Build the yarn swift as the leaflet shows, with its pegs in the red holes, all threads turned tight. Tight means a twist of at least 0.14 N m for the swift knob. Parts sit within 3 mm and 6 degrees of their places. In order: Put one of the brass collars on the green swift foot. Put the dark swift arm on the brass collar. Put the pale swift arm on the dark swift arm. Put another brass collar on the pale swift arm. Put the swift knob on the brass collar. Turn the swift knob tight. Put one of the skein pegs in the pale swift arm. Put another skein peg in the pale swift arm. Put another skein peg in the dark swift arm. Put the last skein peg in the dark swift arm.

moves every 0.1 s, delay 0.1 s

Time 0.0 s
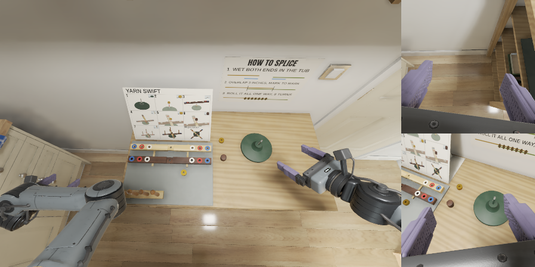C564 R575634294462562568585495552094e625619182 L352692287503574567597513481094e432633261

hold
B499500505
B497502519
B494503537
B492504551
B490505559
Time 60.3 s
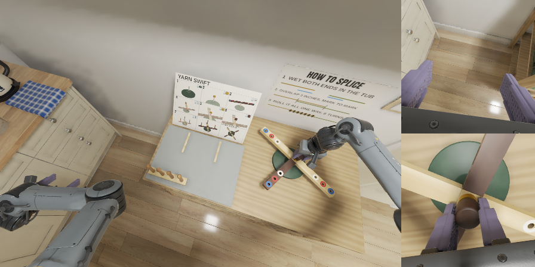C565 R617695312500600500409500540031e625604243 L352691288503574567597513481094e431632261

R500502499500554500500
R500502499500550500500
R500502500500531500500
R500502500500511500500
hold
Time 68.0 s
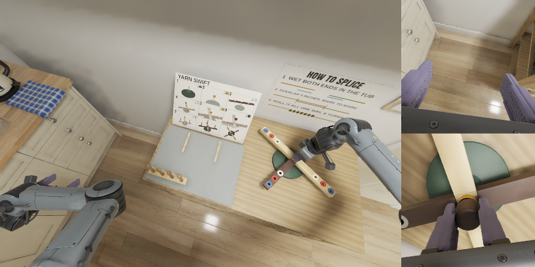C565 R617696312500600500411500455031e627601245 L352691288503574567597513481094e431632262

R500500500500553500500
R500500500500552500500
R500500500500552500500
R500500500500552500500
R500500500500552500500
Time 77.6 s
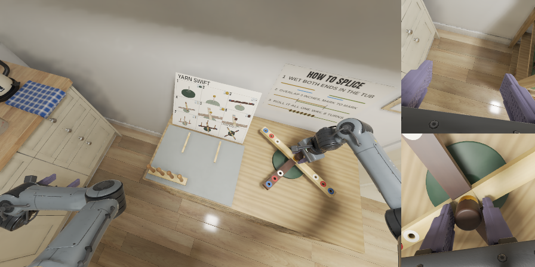C565 R617696312500600500472500596040e624607243 L352691288503574567597513481094e431632261

R500500500500450500500
R500500500500448500500
R500500500500447500500
R500500500500448500500
R500500500500448500500
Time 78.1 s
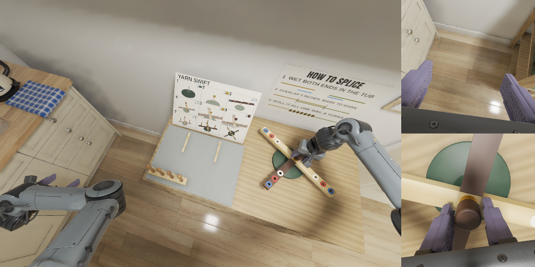C565 R617696312500600500407500536040e625604244 L352691288503574567597513481094e431632261

R500500500500448500500
R500500500500448500500
R500499500500448500500
R500500500500448500500
R500500500500449500500
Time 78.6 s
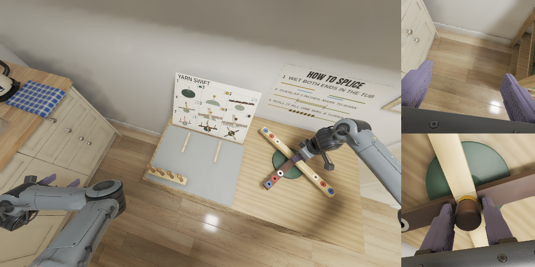C565 R617696312500600500419500441040e626601245 L352691288503574567597513481094e431632261

R500500500500448500500e502490505
R500500500500448500500
R501500500500448500500
R500500500500448500500
R500500500500448500500
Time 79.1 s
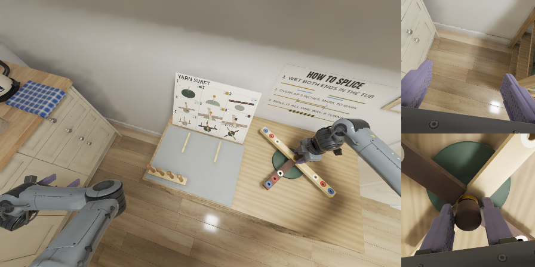C565 R617697312500600500506500400040e627596246 L352691288503574567597513481094e431632261

R500500500500448500500
R500500500500448500500
R500499500500448500500
R500499500500448500500
R500500500500448500500
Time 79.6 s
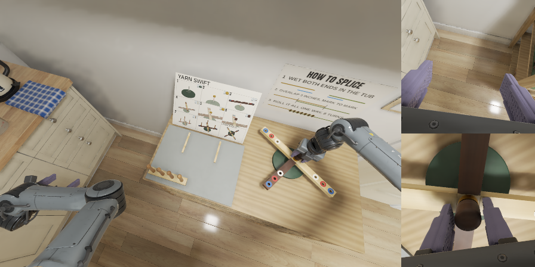C565 R617696312500600500587500451040e628593248 L352691288503574567597513481094e431632261

R500500500500448500500
R500500500500448500500
R500500500500448500500
R500500500500448500500
R500500500500448500500e500490505
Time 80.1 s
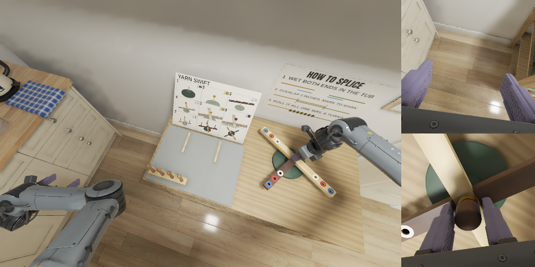C565 R617696312500600500588500547040e628590250 L352691288503574567597513481094e431632262

R500500500500448501500
R500500500500448501500
R500500500500452500460
R500500500500471500500
R500500500500490500500
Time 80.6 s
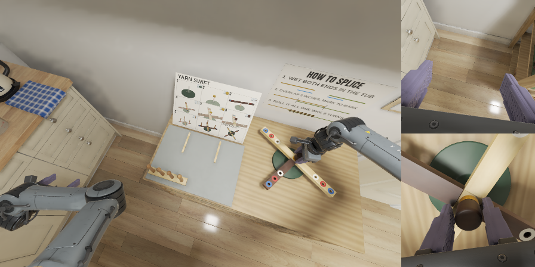C565 R617696312500600500510500599040e628585252 L352691288503574567597513481094e431632261

hold
R500500500
hold
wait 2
R500500500500522500500
R500500500500545500500
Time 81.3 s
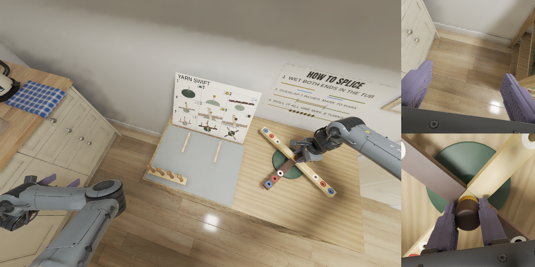C565 R617696312500600500501500600031e628585252 L352691288503574567597513481094e431632262

R500500500500552500500
R500500500500552500500
R500500500500552500500
R500500500500552500500
R500500500500552500500
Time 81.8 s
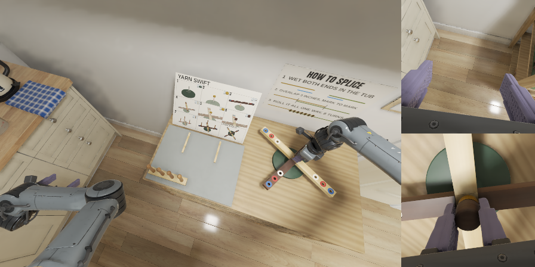C565 R617696312500600500581500558031e628589250 L352691288503574567597513481094e431632262

R500500500500552500500
R500500500500552500500
R500500500500552500500
R500500500500552500500e499505500
R500500500500552500500
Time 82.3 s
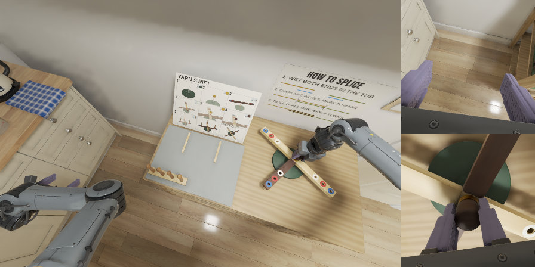C565 R617697312500600500593500463031e628593248 L352691288503574567597513481094e431632261

R500500500500552500500
R500500500500552500500
R500500500500552500500
R500500500500552500500
R500500500500552500500
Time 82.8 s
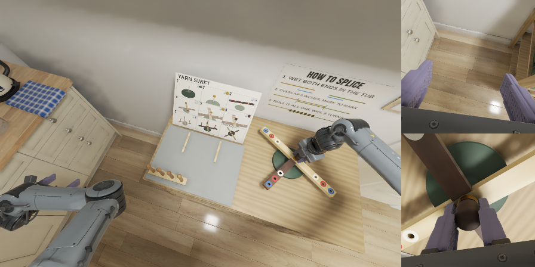C565 R617697312500600500519500402031e627596246 L352691288503574567597513481094e431632261

R500500500500552500500
R500500500500552500500
R500500500500552500500
R500500500500552500500e499504499
R500500500500553500500
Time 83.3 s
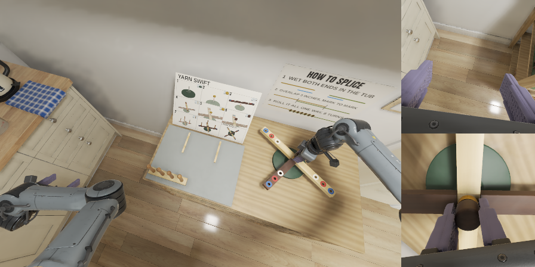C565 R617697312500600500428500430031e626601245 L352691288503574567597513481094e431632261

R500500500500552500500
R500500500500552500500
R500500500500552500500
R500500500500552500500
R500500500500552500500
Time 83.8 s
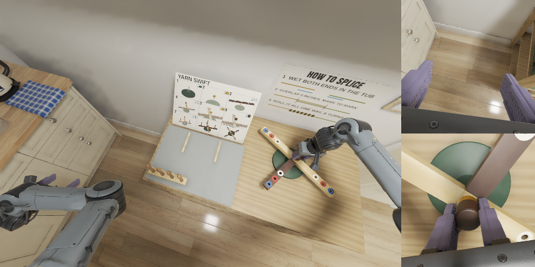C565 R617696312500600500403500523031e625604244 L352691288503574567597513481094e431632261

R500500500500552500500
R500500500500552500500
R500500500500549500500
R500500500500530500500
R500500500500510500500
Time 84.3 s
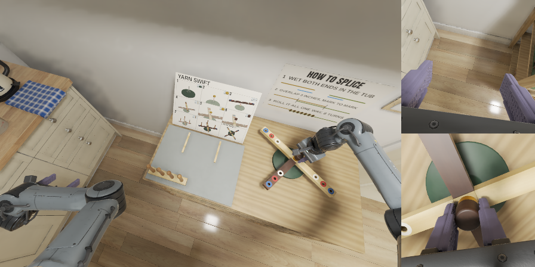C565 R617696312500600500465500594031e623608243 L352691288503574567597513481094e431632261

hold
hold
R500500500500500500510
R500500500500500500509
hold
hold
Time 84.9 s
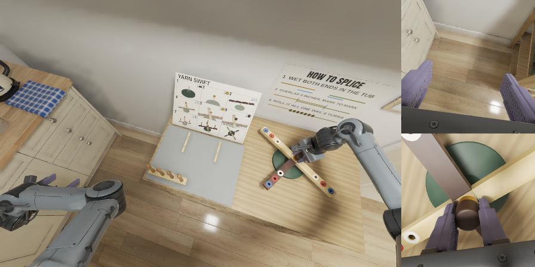C565 R617696312500600500474500597038e623608242 L352691288503574567597513481094e431632261

R500500500500496500500
R500500500500477500500
R500500500500457500500e504491502
R500500500500449500500
R501500500500447500500
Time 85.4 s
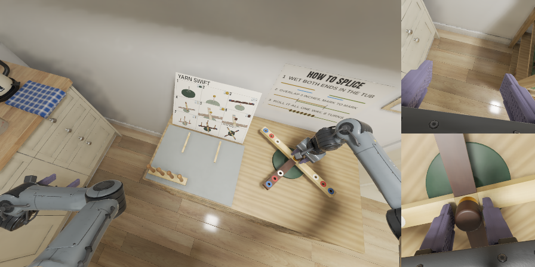C565 R617697312500600500435500576040e624607243 L352691288503574567597513481094e431632261

R500500500500447500500
R500500500500447500500
R500500500500447500500
R500500500500447500500
R500500500500447500500
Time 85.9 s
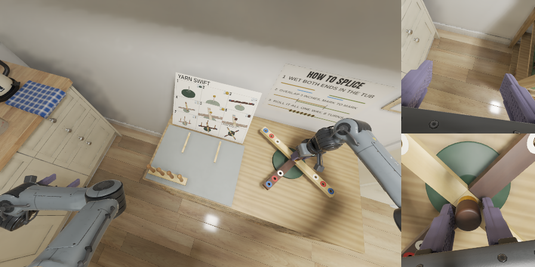C565 R617697312500600500401500484040e626603244 L352691288503574567597513481094e431632261

R500500500500447500500
R500500500500447500500
R500499500500447500500
R500499500500447500500e503489503
R500500500500447500500
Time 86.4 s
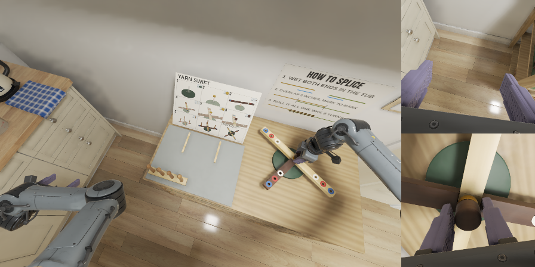C565 R617697312500600500462500408040e627599245 L352691288503574567597513481094e431632261

R500500500500447500500
R500500500500447500500
R500500500500447500500
R500500500500447500500
R500500500500447500500
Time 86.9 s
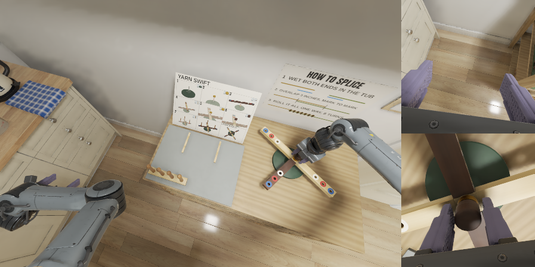C565 R617697312500600500559500419040e627595247 L352691288503574567597513481094e431632261

R500500500500447500500
R500500500500447500500
R500500500500447500500
R500500500500447500500
R500500500500447500500
